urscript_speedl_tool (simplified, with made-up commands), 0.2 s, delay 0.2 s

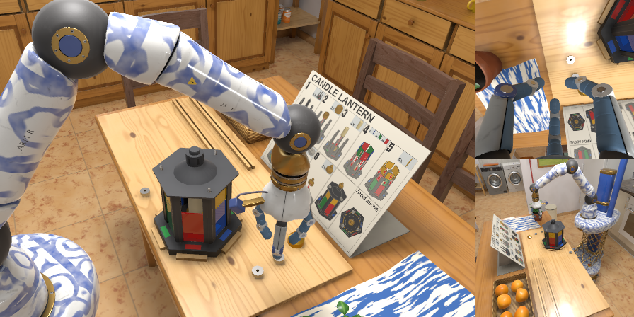R 94 593 515, -1 100 -1, 21 1 98, 39, tips 0 -28 147, 24 14 146, -24 14 146. Base. Camera 763, 2 61 79, 100 -3 0

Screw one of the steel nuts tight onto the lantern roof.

speedl(in_tool([0.009, 0.143, 0.173, -0.02, 0.00, 0.20]), a=5)
rq_move(184)
set_thumb([0.000, 0.000, 0.000])
set_index([0.000, 0.000, 0.000])
set_middle([0.000, 0.000, 0.000])
set_base([0.000, 0.000, 0.00])
